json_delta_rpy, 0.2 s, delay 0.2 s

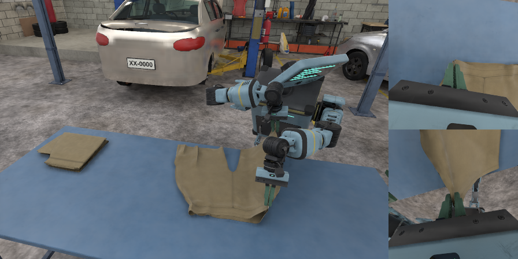R 387 32 1015, -23 16 -96, 13 -97 -19, 8. L 769 116 919, 44 14 -89, 20 -98 -6, 3. Base. Camera 1441 173 1588, -75 -42 -51, -50 87 2

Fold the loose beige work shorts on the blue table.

{"right": {"position": {"x": 1.7, "y": -2.2, "z": 1.3}, "grip": 0.04}, "left": {"position": {"x": 0.3, "y": -1.0, "z": 0.7}, "grip": 0.00}}
